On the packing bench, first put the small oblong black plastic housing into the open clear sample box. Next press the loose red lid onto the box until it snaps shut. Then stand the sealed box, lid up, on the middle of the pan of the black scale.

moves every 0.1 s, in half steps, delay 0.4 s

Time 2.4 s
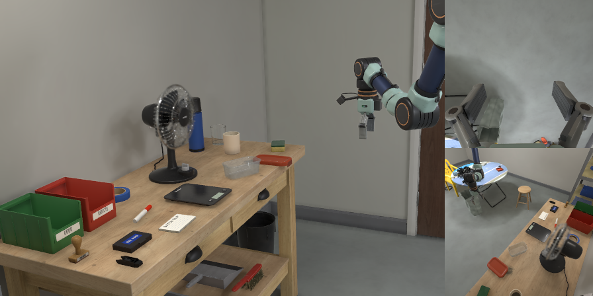C516 R619629707500600500547500588096e637595637

hold
B504500500
B515500500
B530500500
B544499500
B554499501
B559499501
B560500501
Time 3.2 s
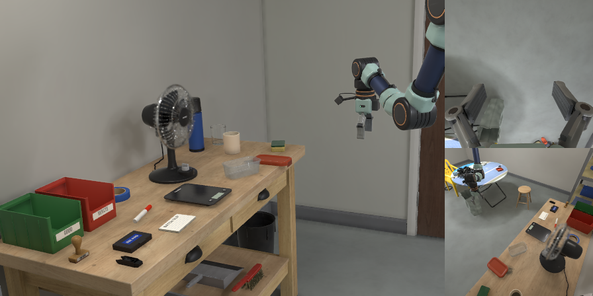C516 R615629710500600500547500588096e632595639

B558500500
B552500500
B541499500
B527499500
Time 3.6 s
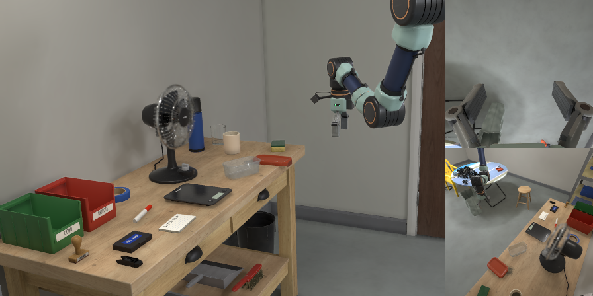C516 R593629722500600500547500588096e611595651

B512500500
hold
hold
hold
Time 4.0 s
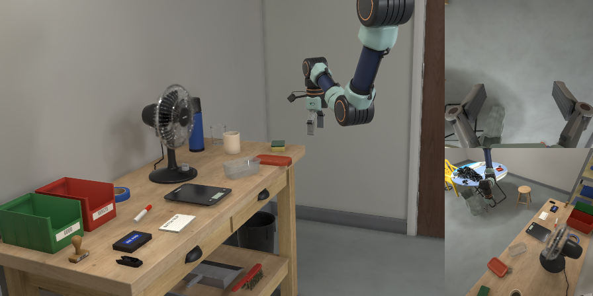C516 R577629731500600500547500588096e595595660

hold
hold
R486492488508500501500
R467484473516500502500
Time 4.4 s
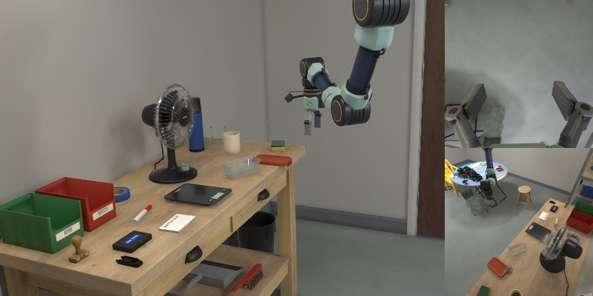C516 R577629731500600500547500588096e594595660

R442474452524500505500
R425466441529500508500
R415464432527500510500
R409464427523498511500
R407466425516498512500
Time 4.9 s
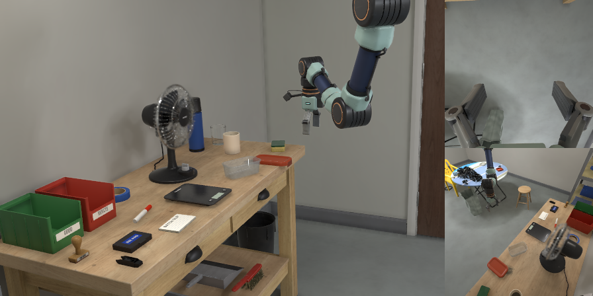C516 R572627727499600508547494588096e594598652

R406468422514498514500
R406468422512498514500
R407470425508496513494
R406470422506496513500
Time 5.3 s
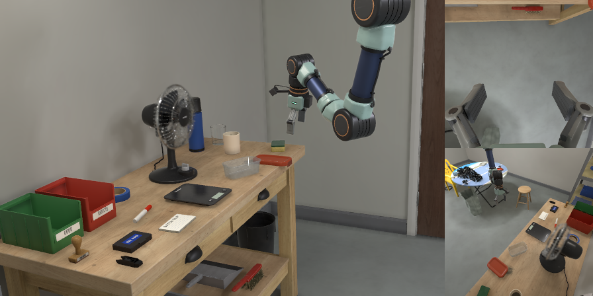C516 R554619712492596526548480586096e592602639

R404470422506498513493
R406470422505498511500
R404470420504496513496
R404472420502496512500
